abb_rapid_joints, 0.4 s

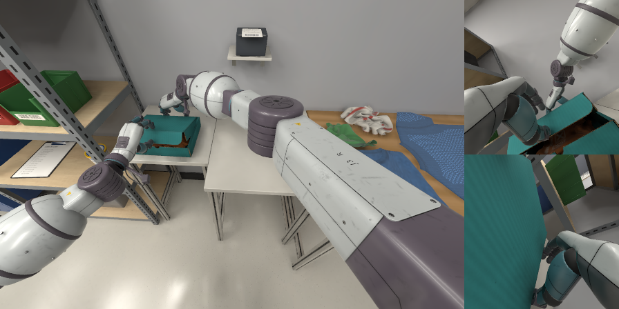R joints 106 -10 -91 31 100 -35 -60, 970 289 59, 45 1 -89, 12 99 7, 76, tips 21 10 152, 30 106 155, 6 106 155. L joints 28 56 -19 125 -30 -36 80, 718 319 141, 80 -3 -60, -60 3 -80, 38, tips 21 -29 153, 30 -87 155, 5 -87 154. Torso joints 431. Base. Head 0 48. Camera 217 0 583, 67 0 -74, 0 -100 0
T_ROB_R: MoveAbsJ [105.8,-10.0,-90.9,30.9,100.0,-34.7,-59.8], vmax, fine, tool0;
T_ROB_R: g_MoveTo 75.6;
T_ROB_R: Set_thumb [21.4,9.9,152.4];
T_ROB_R: Set_index [29.8,106.0,154.5];
T_ROB_R: Set_middle [5.8,105.9,154.5];
T_ROB_L: MoveAbsJ [28.1,56.3,-18.5,124.7,-29.5,-36.4,79.7], vmax, fine, tool0;
T_ROB_L: g_MoveTo 38.3;
T_ROB_L: Set_thumb [21.0,-28.5,153.1];
T_ROB_L: Set_index [30.2,-87.2,154.8];
T_ROB_L: Set_middle [5.5,-87.4,154.4];
Set_torso [431.5];
Set_base [0.0,0.0,0.0];
Set_head [0.0,48.1];

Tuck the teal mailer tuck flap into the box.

T_ROB_R: MoveAbsJ [105.7,-10.2,-90.9,30.6,100.0,-34.8,-60.1], vmax, fine, tool0;
T_ROB_R: g_MoveTo 76.0;
T_ROB_R: Set_thumb [21.4,9.9,153.4];
T_ROB_R: Set_index [30.5,106.5,154.7];
T_ROB_R: Set_middle [5.8,106.0,154.5];
T_ROB_L: MoveAbsJ [29.3,55.4,-19.4,123.2,-29.6,-35.5,79.2], vmax, fine, tool0;
T_ROB_L: g_MoveTo 37.8;
T_ROB_L: Set_thumb [21.9,-29.2,153.1];
T_ROB_L: Set_index [30.2,-87.3,154.8];
